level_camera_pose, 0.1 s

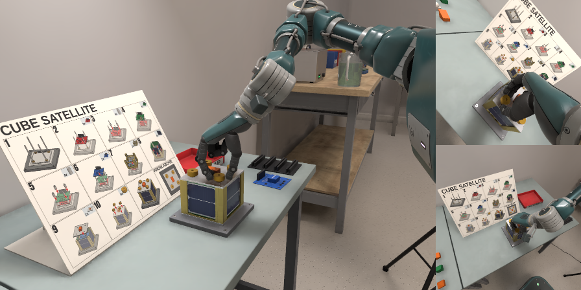R 1 294 702, 0 100 -1, -98 0 18, 25, tips 15 27 124, 24 67 125, 6 67 125, -10 40 62, -22 40 57. Base. Camera 420, 0 31 95, 100 1 0
R500573426500600499402500518025t500500500i500500500m500500500r500500500l500500500 B500500500

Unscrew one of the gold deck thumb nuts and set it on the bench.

R500574425500600500408500538016t500504500i500496500m500495500r500499505l500500502
